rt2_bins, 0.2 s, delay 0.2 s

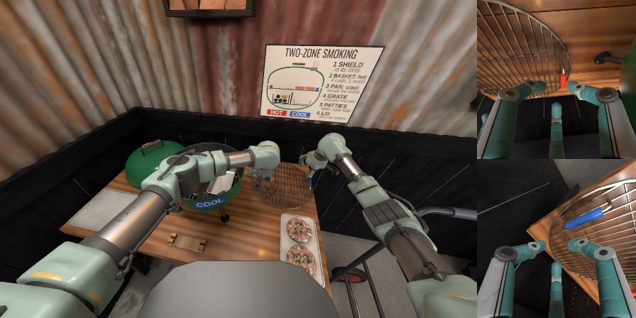R 693 -351 84, 42 -2 -91, -20 97 -12, 40, tips 0 -28 147, 24 14 146, -24 14 147. L 641 -108 99, 49 -4 -87, -21 96 -16, 39, tips 0 28 146, 24 -14 147, -24 -14 147. Base. Head 0 40. Camera 113 -2 640, 76 0 -65, 0 -100 0

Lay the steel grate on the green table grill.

0 128 128 128 128 128 128 183 128 128 128 128 128 128 128 128 128 128 128 128 128 128 128 183 128 128 128 128 128 128 128 128 128 128 128 128 128 128
